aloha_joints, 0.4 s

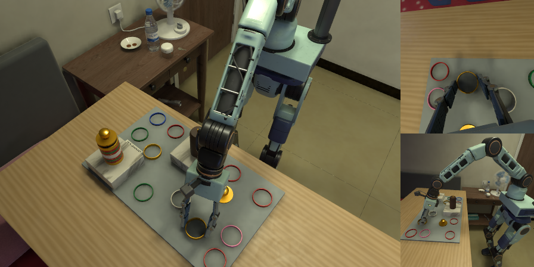R joints -9 55 -2 75 2 27 -1, 738 101 44, 39 5 -92, 14 -99 1, 59. Torso joints 425. Base. Camera 1002 274 830, -53 -33 -78, -53 85 0
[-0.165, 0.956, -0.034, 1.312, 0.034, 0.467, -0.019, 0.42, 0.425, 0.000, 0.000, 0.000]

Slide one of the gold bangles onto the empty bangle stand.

[-0.154, 0.754, -0.046, 1.485, 0.035, 0.494, -0.012, 0.39, 0.426, 0.000, 0.000, 0.000]
